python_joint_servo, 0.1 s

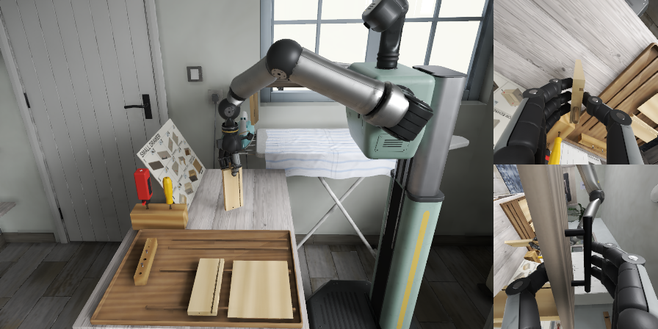R joints 102 115 -94 120 -13 69 86, 377 -342 457, 28 96 -1, 2 1 100, 47, tips 0 -35 145, 23 30 146, 0 30 146, -23 30 146. L joints 118 0 -128 85 -55 31 117, 559 -6 181, 0 0 -100, -54 84 0, 10, tips 0 15 144, 23 -12 147, 0 -12 146, -23 -13 146. Torso joints 742. Base. Camera 453 1106 725, 4 -91 -42, -100 -4 -2
right.servo_j([1.772, 2.016, -1.640, 2.098, -0.231, 1.202, 1.498])
right.gripper.move(0.047)
right.move_thumb(0.000, -0.035, 0.145)
right.move_index(0.023, 0.030, 0.146)
right.move_middle(0.000, 0.030, 0.146)
right.move_ring(-0.023, 0.030, 0.146)
left.servo_j([2.063, 0.003, -2.230, 1.479, -0.954, 0.548, 2.048])
left.gripper.move(0.010)
left.move_thumb(0.000, 0.015, 0.144)
left.move_index(0.023, -0.012, 0.147)
left.move_middle(0.000, -0.012, 0.146)
left.move_ring(-0.023, -0.013, 0.146)
torso.move(0.742)
base.move(0.000, 0.000, 0.000)

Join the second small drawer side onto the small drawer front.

right.servo_j([1.773, 2.016, -1.640, 2.099, -0.229, 1.202, 1.496])
right.gripper.move(0.033)
right.move_thumb(0.000, 0.003, 0.131)
right.move_index(0.023, 0.011, 0.142)
right.move_middle(0.000, 0.010, 0.140)
right.move_ring(-0.023, 0.011, 0.142)
left.servo_j([2.093, 0.012, -2.244, 1.535, -0.924, 0.548, 1.931])
left.gripper.move(0.000)
left.move_thumb(0.000, 0.001, 0.138)
left.move_index(0.023, -0.003, 0.143)
left.move_middle(0.000, -0.004, 0.143)
left.move_ring(-0.023, -0.005, 0.143)
